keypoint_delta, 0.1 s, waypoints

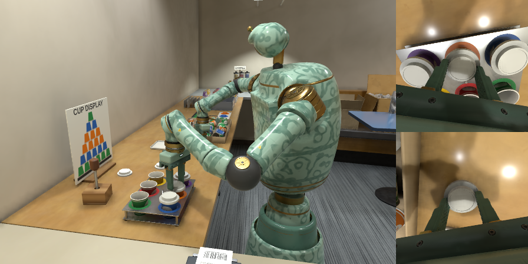R 23 498 1493, -1 100 0, 30 0 -95, 47. L -78 436 883, -1 100 0, -56 0 -83, 48. Base. Camera 518, 0 28 96, 100 1 0

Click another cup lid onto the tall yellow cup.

R499500500503501495499500503 L499502500505500503500500496 B500500500
